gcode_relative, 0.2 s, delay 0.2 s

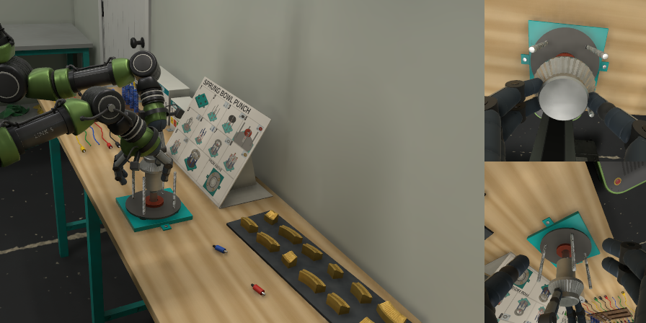R 411 -146 192, 17 29 -94, -91 42 -3, 80, tips 0 -49 145, 12 48 146, -12 48 146. L 486 -13 175, 0 0 -100, 0 -100 0, 45, tips 0 30 145, 12 -32 146, -12 -32 146. Base. Camera 50 -1178 783, 47 76 -44, 87 -49 9

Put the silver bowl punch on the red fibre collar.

T1 G91 G1 X0.0 Y0.0 Z0.0 A0.0 B0.0 C0.0 S80.2
T2 G91 G1 X-0.2 Y-0.2 Z-8.7 A0.2 B-0.1 C0.1 S30.4
